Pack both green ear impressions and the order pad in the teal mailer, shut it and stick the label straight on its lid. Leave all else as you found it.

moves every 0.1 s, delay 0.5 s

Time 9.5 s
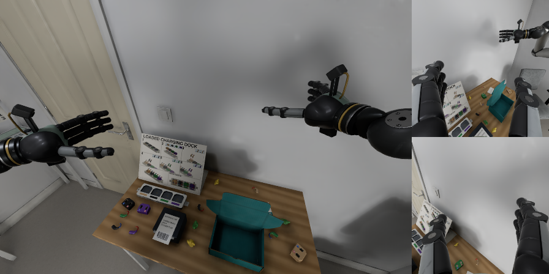C538 R560543351475520595592474530126t500425645i523574647m500574647r477574647e634571270 L435556326588508548548500412126t500576645i523426647m500426647r477426647e371605240 E500538

B501496504
hold
hold
hold
hold
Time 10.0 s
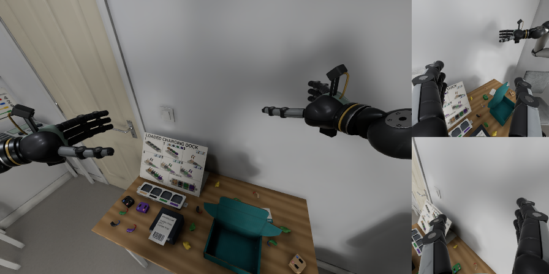C538 R561543351475520595592474530126t500425645i523574647m500574647r477574647e634571270 L435556326588508547548500412126t500576645i523426647m500426647r477426647e371605240 E500538

hold
hold
hold
hold
hold
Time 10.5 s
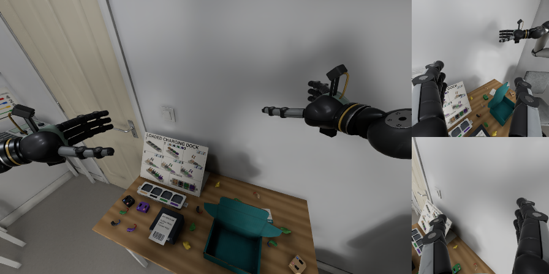C538 R561543351475520595592474530126t500425645i523574647m500574647r477574647e635571270 L435556326588507547548500412126t500576645i523426647m500426647r477426647e372605240 E500538

E491508
E471527
E451546
E446551
E460537
hold
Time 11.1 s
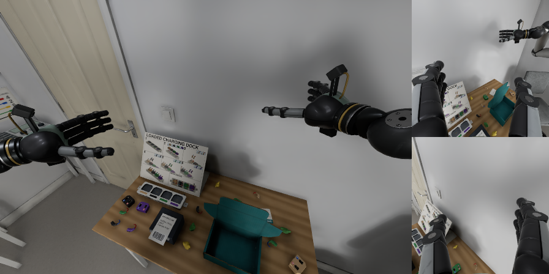C539 R558542352473520594591474531126t500425645i523574647m500574647r477574647e634571273 L433555325587507549549500413126t500576645i523426647m500426647r477426647e371604238 E499539

hold
hold
hold
hold
hold
